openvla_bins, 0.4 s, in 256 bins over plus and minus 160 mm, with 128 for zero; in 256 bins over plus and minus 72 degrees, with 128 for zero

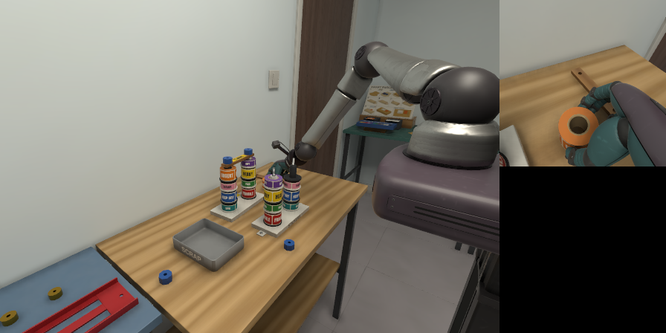R 86 65 1096, -49 82 29, -3 -35 94, 49, tips 15 15 124, 24 79 125, 6 79 125, -10 40 61, -21 40 55. Base. Camera 1283, 0 -94 -35

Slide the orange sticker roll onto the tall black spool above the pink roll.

137 83 85 128 119 125 91 128 128 128 128 128 128 128 128 128 128 128 126 128 129 126 128 128 128
